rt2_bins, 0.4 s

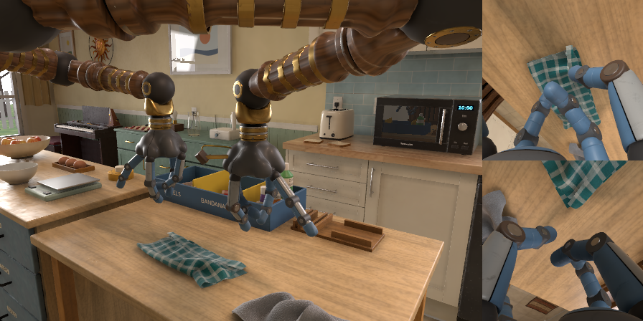R 514 -257 137, 0 -1 -100, 100 -8 0, 30, tips 0 -25 179, -8 0 156, 0 25 179, -146 0 158. L 516 46 135, -1 0 -100, 94 33 -1, 30, tips 0 25 179, 139 0 161, 0 -24 179, 17 0 149. Base. Camera -70 -678 437, 77 60 -23, 61 -79 0

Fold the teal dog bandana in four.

0 119 147 117 128 128 128 216 128 128 128 123 128 124 128 128 128 128 128 128 122 120 117 129 129 95 216 128 128 128 128 128 128 128 128 128 128 128 128 128 128 128
